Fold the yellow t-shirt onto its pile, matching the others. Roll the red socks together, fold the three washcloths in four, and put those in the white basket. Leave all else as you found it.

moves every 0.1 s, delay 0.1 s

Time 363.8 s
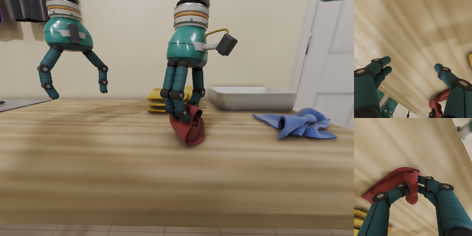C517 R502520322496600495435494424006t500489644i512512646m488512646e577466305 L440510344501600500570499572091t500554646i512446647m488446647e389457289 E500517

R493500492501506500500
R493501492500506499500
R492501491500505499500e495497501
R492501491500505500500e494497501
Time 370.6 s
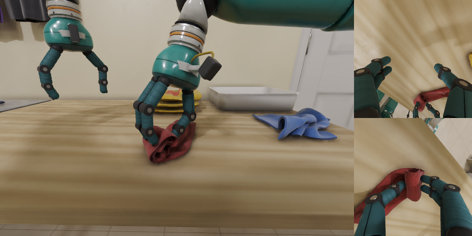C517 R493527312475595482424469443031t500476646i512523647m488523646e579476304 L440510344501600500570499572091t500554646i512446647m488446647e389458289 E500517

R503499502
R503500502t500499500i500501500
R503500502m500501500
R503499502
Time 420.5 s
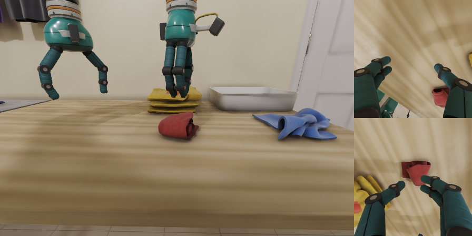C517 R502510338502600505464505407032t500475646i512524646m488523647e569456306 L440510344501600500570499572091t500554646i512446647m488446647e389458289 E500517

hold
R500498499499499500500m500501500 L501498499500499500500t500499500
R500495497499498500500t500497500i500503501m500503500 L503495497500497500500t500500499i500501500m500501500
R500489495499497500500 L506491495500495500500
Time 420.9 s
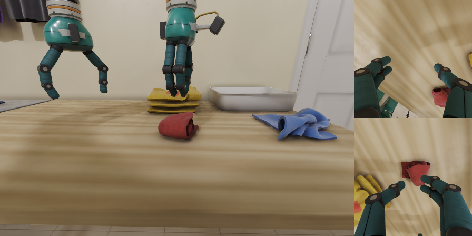C517 R502509338502600504465505406032t500475646i512524646m488523647e569455306 L440510344501600500569500573090t500554646i512446647m488446647e389457289 E500517

R501485493499495500500t500497500i500504501m500504500 L508488493500493500500
R502481491499494501500t500496500i500504500m500505500e504489498 L510484490500491500500
R503478490499493501500m500504500e506487497 L511482488499489501500
R504478490499492500500t500494500i500506500m500506500e505487497 L512481488499489500500
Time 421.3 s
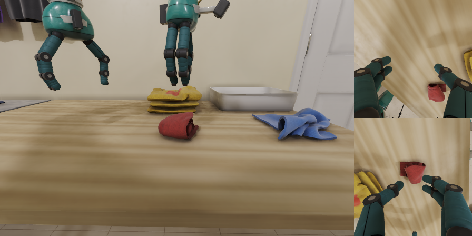C517 R502501335501600503472503404040t500471646i512528647m488528647e570452306 L444504340500600500560500580090t500554645i512447647m488447647e389455289 E500517

R505479490498493500500t500497500i500503500m500503500 L513481488500489500500
R505479491498493500500t500493500i500507500m500507500 L512480489500489500500
R506480491498492500500t500497500i500503500m500503500 L512481489499489500500
R507481491499493501500t500493500i500508500m500508500 L512481488499488500500
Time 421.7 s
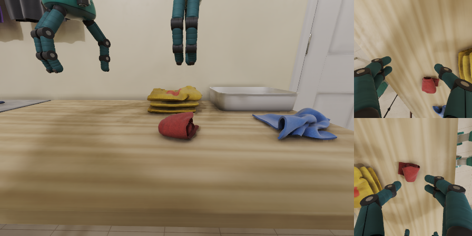C517 R504492330501600501484501401051t500465646i512533647m488534647e573447304 L449495335500600500545500589090t500554645i512447647m488447647e391451290 E500517

R509481492499494501500t500497500i500503500m500503500 L512481488500488500500
R513482492499495500500t500492500i500508500m500508500e512485493 L513480488500489500500
R518483492500497499500t500497500i500503500m500503500e516480490 L513481488500489500500
R523483492500497500500t500492500i500509500m500508500e521485489 L512481488499489500500
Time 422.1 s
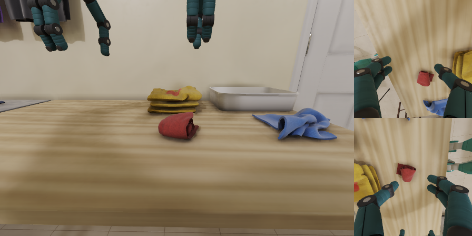C517 R509484327500600500492500400063t500459646i512539647m488540647e577443302 L455486330500600500528500596090t500554645i512447647m488447647e393447290 E500517

R528484492499497500500t500497500i500504500m500504500e524492489 L512481488499489500500
R532485492499497500500t500492500i500509500m500509500e527495487 L513481489500489500500e507482499
R534485492500497500500t500496500i500504500m500504500e529491484 L512481489500489500500e507477496
R532487493500497500500t500493500i500507500m500507500e526492484 L510483490500491500500
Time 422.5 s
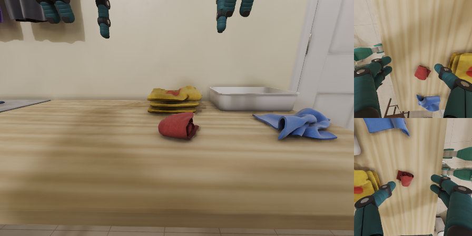C517 R522477323500600500497500400077t500453646i512546647m488547647e587438297 L460478325500600500511500599090t500554645i512447647m488447647e396441291 E500517

R528489494i500504500m500504500 L509486492500492500500
R520493497500499499500t500495500i500505500m500505500 L506491494499494500500
R512496498 L504494497499497500500
R505499499
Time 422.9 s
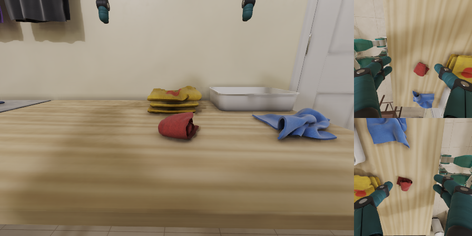C517 R533473321500600500500500400088t500447646i512552647m488552647e597436291 L463473321500600500501500600090t500554645i512447647m488447647e398435290 E500517

L500499499
hold
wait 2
B498501497
B495503491
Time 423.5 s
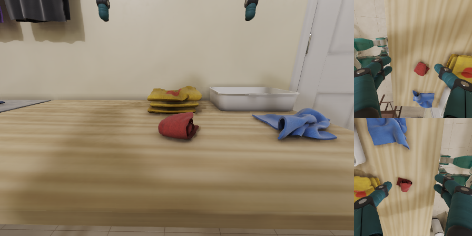C517 R533473321500600500499500400090t500446646i512553647m488553647e598436290 L464472321500600499501501600090t500554645i512447647m488447647e399435290 E500517

R500499499 B491506484
B486509477
B482511471
B479513465
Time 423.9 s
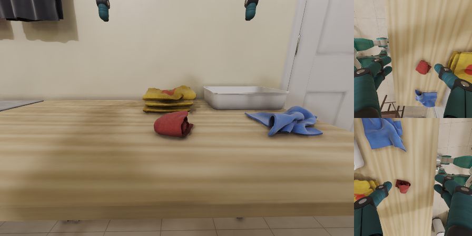C518 R540477322500600500498500400090t500446646i512553647m488553647e604440290 L470477323500600499502501600090t500554645i512447647m488447647e405440294 E500517

B476516460
B473518454
B470520449
B467522443
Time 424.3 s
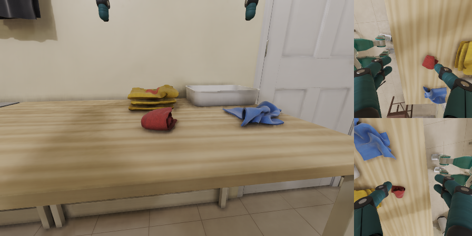C517 R537473316500600500497500400090t500446646i512553647m488553647e601437284 L467473317499600499503501600090t500554645i512447647m488447647e402436288 E500517

B464524439
B462526434
B460528431
B458530427
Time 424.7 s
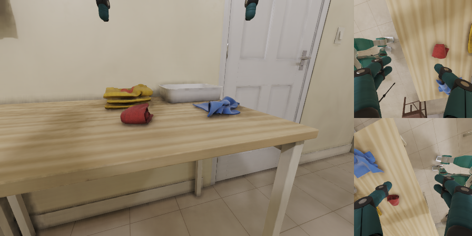C517 R535474316500600500497500400090t500446646i512553647m488553647e598437284 L465473318499600499503501600090t500554645i512447647m488447647e399436289 E500517

B456531424
B455532422
B454532420
B453533418
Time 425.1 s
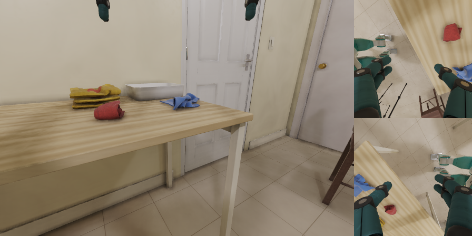C518 R538474316500600500496500400090t500446646i512553647m488553647e601437283 L468474318499600499504501600090t500554645i512447647m488447647e402437290 E500517

B452534417
B452534416
B452534417
B452534417
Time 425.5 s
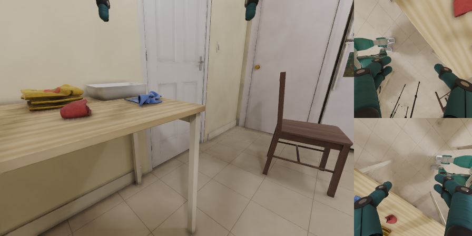C517 R536474315500600500496500400090t500446646i512553647m488553647e600437283 L466473317499600499504501600090t500554645i512447647m488447647e401436289 E500517

B453534418
B454533420
B455531422
B457530424
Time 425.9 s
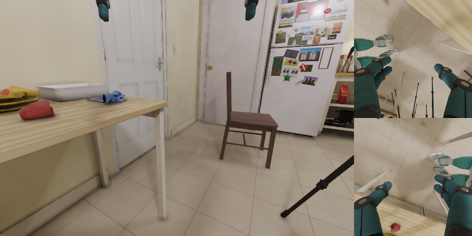C517 R534475313500600500497500400090t500446646i512553647m488553647e598439281 L464475315499600499503501600090t500554645i512447647m488447647e399438287 E500517

B458529427
B460528431
B462526435
B465524439
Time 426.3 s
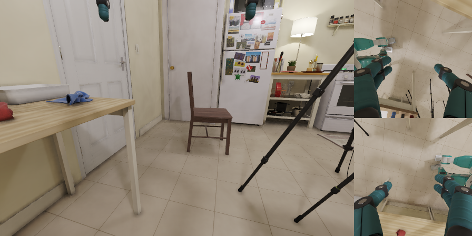C516 R535473317500600500495500400090t500446646i512553647m488553647e599436284 L465472320499600499505501600090t500554645i512447647m488447647e400435293 E500517

B467522443
B470520448
B473518454
B476516460
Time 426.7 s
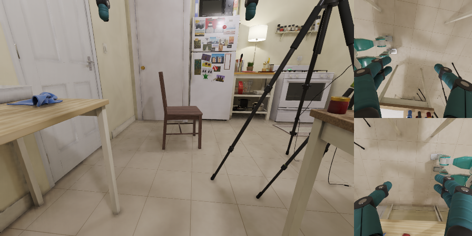C517 R536476319500600500498500400090t500446646i512553647m488553647e600439288 L466475320499600499502501600090t500554645i512447647m488447647e401438291 E500517

B480513466
B483510472
B487508478
B491506484
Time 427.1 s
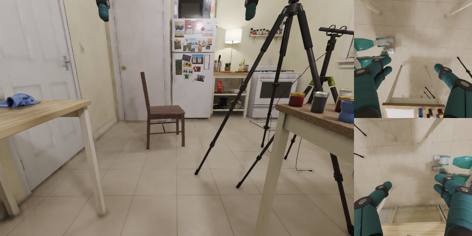C517 R533472317500600500499500400090t500446646i512553647m488553647e597436287 L463472318500600499501501600090t500554645i512447647m488447647e398435288 E500517

B494503490
hold
hold
hold
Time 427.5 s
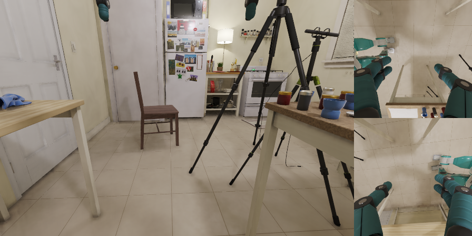C517 R533474320500600500501500400090t500446646i512553647m488553647e599438291 L464474319500600499499501600090t500554645i512447647m488447647e400437287 E500517

hold
hold
L500500500
hold
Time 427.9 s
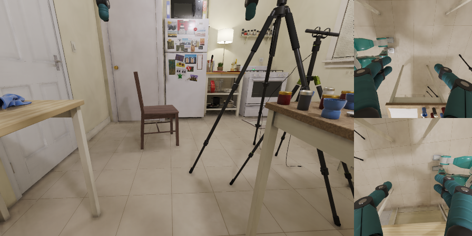C517 R533474320500600500501500400090t500446646i512553647m488553647e598438291 L463474319500600499499501600090t500554645i512447647m488447647e399437287 E500517

hold
hold
E488496
E461487
E428476
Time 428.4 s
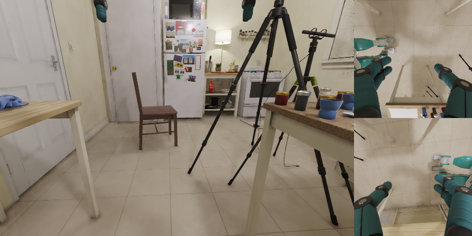C517 R532474320500600500502500400090t500446646i512553647m488553647e598438292 L463474319500600499498501600090t500554645i512447647m488447647e399437286 E499517

E403467
E394464
E405468
E434478
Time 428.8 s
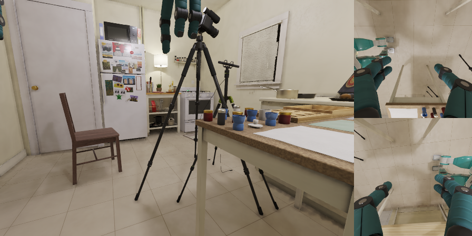C510 R498477326500600500536500407090t500446646i512553647m488553647e570440321 L433477301500600499464501593090t500554645i512447647m488447647e384439249 E476509

hold
hold
hold
hold
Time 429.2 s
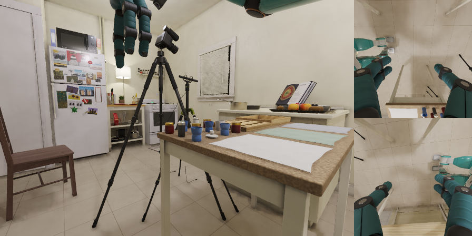C505 R474478324500600500557500418090t500446646i512553647m488553647e544441337 L417477284500600499442501582090t500554645i512447647m488447647e382440222 E466506

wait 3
B500499500
B500497500
B499495500
B499493500
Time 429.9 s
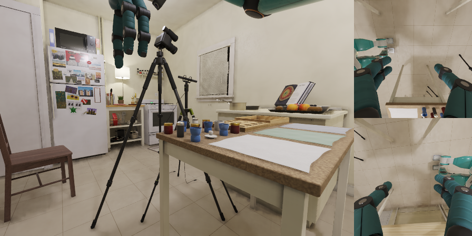C505 R473478324500600500558500418090t500446646i512553647m488553647e543441337 L417477284500600499442501582090t500554645i512447647m488447647e382440221 E466506

B498491501
B498488501
B498486501
B497483501
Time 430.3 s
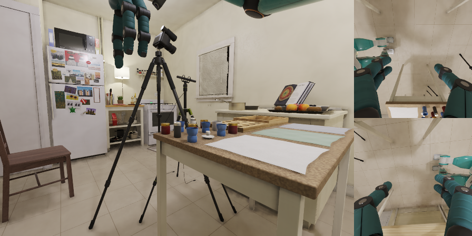C506 R479478325500600500556500417090t500446646i512553647m488553647e549442336 L421478285500600499444501583090t500554645i512447647m488447647e385441223 E466506

B497481501
B497480501
B496478501
B496476501
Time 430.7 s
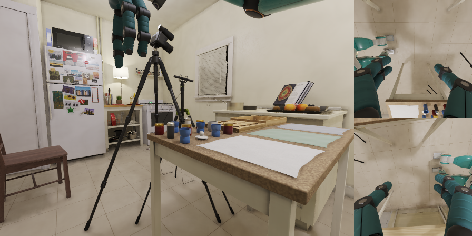C505 R477478324500600500557500418090t500446646i512553647m488553647e546441335 L420478284500600499443501582090t500554645i512447647m488447647e383441221 E466506

B496474501
B495472501
B495470501
B495469502
